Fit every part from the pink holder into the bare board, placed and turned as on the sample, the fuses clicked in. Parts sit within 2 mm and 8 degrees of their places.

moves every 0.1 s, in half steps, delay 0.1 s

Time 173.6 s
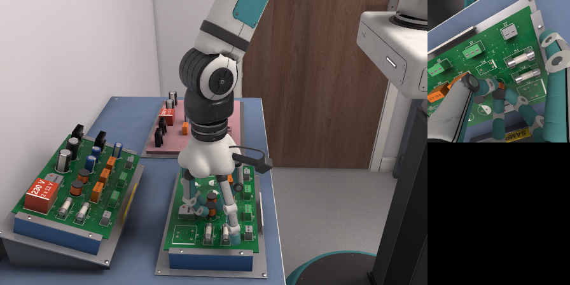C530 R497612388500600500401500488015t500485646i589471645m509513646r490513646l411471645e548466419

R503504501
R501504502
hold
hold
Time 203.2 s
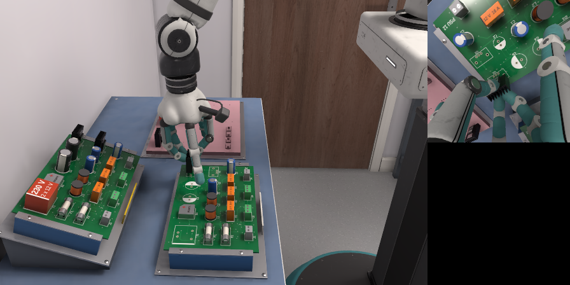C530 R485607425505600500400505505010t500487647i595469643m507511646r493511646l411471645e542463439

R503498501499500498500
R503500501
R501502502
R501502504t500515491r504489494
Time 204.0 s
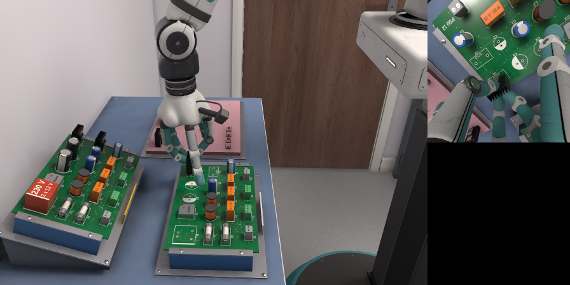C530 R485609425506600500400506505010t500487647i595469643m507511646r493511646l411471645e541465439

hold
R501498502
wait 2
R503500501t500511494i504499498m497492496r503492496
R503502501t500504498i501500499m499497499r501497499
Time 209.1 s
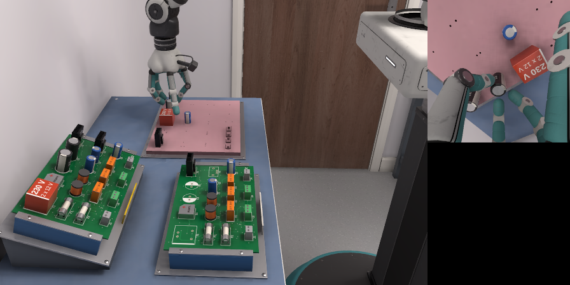C530 R466615510500600500400500505031t500477647i609465633m514519647r486519647l388463629e534481483

hold
hold
Rt500502500m499498500r501499500
Rt500505500m497496500r503496500
hold
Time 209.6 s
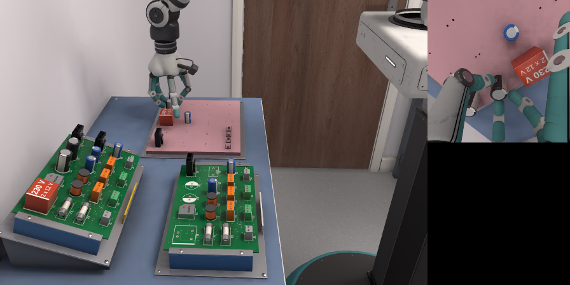C530 R466616510500600500400500505029t500477647i609465633m513518647r487518647l388463629e534482484

Rt500505500m496495500r503496500
Rm496495500r503495500
R502498499t500503498m498497498r502497498
Rt500508495i501499499m495494495r505494495l503501503
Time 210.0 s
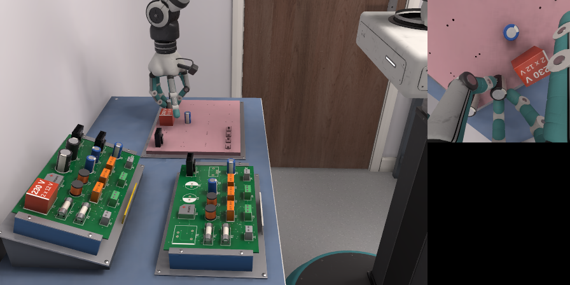C530 R466616510500600500400500505022t500481647i609465633m511515648r489515648l388463629e534482484

Rt500514492i498501502m493491493r507491493l505502505
Rt500514492i495501504m493490493r508491493l506502505
Ri494502505r507491494l506502505
Ri494502504l506502505
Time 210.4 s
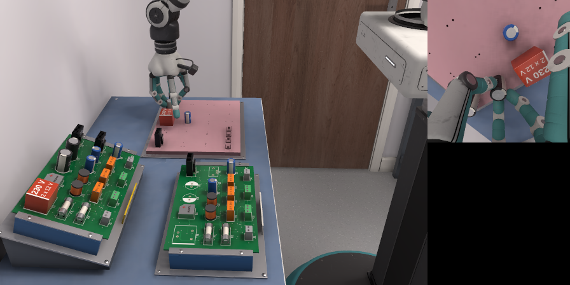C530 R466616510500600500400500505020t500482646i606465635m511514646r489515646l393465634e534482484

Ri496502503l506502505
Ri497501502l506502504
R502494499i494502503l506502504
R502478499l506502504
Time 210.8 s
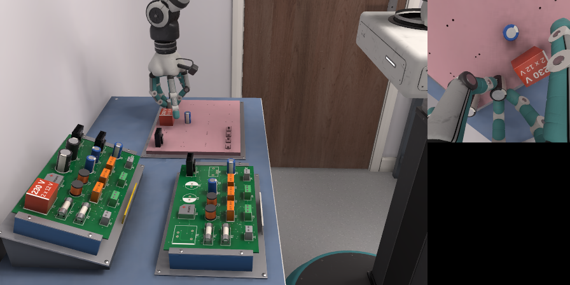C530 R466616510500600500400500505020t500482646i601467639m511514646r489515646l398467638e534482484

R503458497i495502503l507502504
R506440476i494502503
R512434448
R516448421l504501502
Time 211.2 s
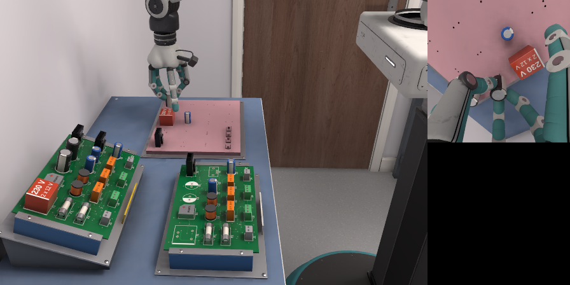C530 R466608508500600500400500505020t500482646i594470643m511514646r489515646l406469643e537476482

R520470404i497501501
R522484397
R521490395
R521492395
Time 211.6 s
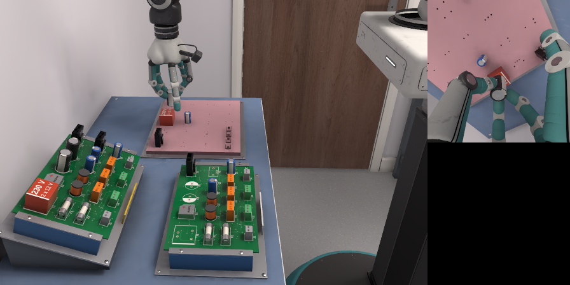C530 R470600488500600501400500505020t500482646i589471645m511514646r489515646l409470645e541466471

R521492395
R522490397
R522490397
R522492397
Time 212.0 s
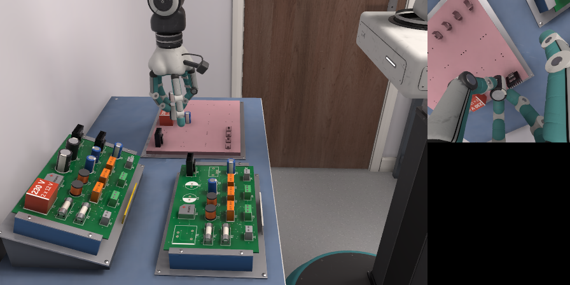C530 R475598462500600501400500505020t500482646i589471645m511514646r489515646l410470645e544460457

R521492395
R521492395498502501500
R522490397
R523490399
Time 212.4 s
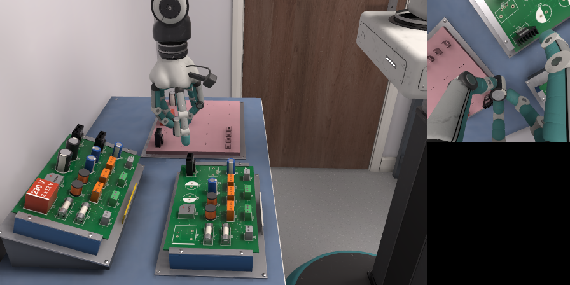C530 R478597442500600501400500505020t500482646i589471645m511514646r489515646l410470645e546458448

R522492397
R522494397
R520498398
R518514405
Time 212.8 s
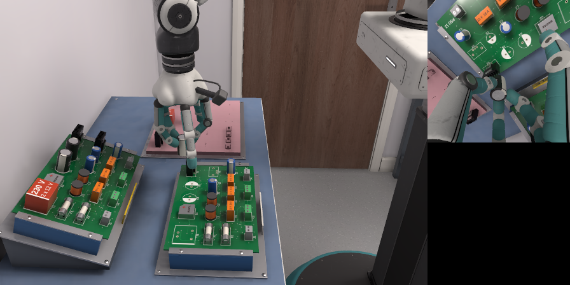C530 R484596416500600501400500506020t500482646i589471645m511514646r489515646l410470645e549458435

R517534418
R513548450
R506548483
R503530501
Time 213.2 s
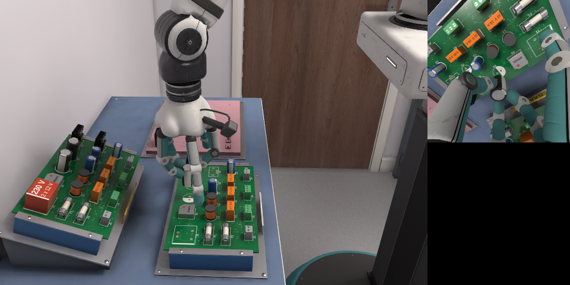C530 R486604401500600501400500506020t500482646i589471645m511514646r489515646l410470645e546464427

hold
hold
hold
hold
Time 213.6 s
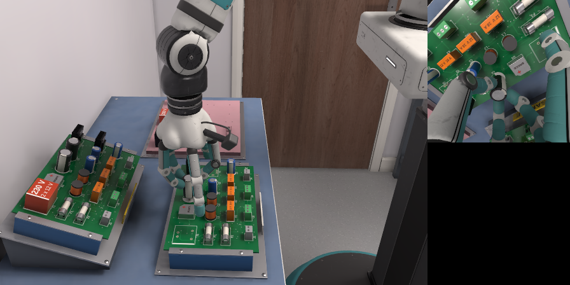C530 R486607401500600500400500505020t500482646i589471645m511514646r489515646l410470645e545465427

hold
hold
R501498504r506490495l501501500
hold
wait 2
